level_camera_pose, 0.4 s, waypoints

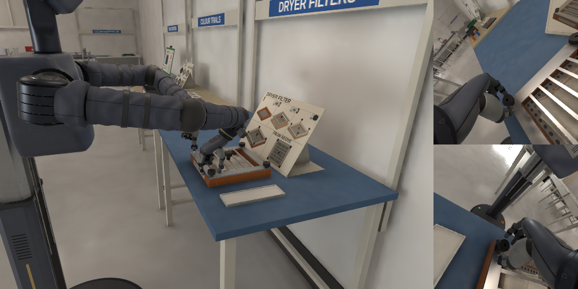R -19 467 953, 0 100 0, -98 0 -21, 27, tips 14 17 124, 15 76 125, 6 43 74, -10 41 65, -22 39 60. L -98 452 1168, 1 100 1, 13 1 -99, 14, tips 15 -27 124, 15 -68 125, 6 -44 67, -10 -42 59, -21 -40 54. Base. Camera 1388, 0 36 93, 100 0 0
R495617488500600500402500479027t500500500i500500500m500500500r500500500l500500500 L476613542501600501513501401014t500500500i500500500m500500500r500500500l500500500 B500500500

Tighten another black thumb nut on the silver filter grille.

Rl501499500 L476614542501600501513500401000t500496499i500505499
